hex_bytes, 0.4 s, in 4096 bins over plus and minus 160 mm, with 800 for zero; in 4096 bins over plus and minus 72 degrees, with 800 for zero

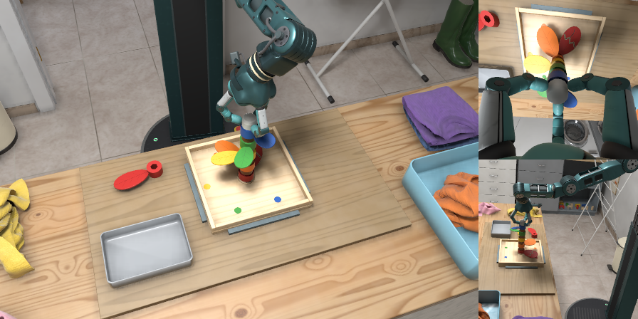R 43 736 681, 0 100 0, 99 0 -11, 33, tips 0 -26 135, 22 13 135, -21 12 136. Camera 966, 2 78 62, 100 -3 0

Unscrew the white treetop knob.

7FD7FC7FD7FC7FD847C78800800800800800800800800800
